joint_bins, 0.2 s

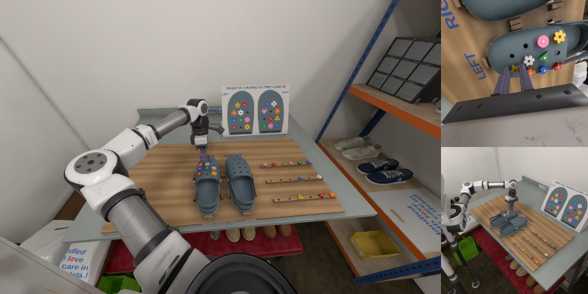R joints -76 100 91 92 69 99 51, 667 237 96, -22 -14 -97, -90 -36 25, 20. Torso joints 651. Base. Camera 250 26 570, 71 23 -66, 31 -95 0

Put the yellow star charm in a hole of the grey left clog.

128 128 128 128 128 128 128 82 128 128 128 128
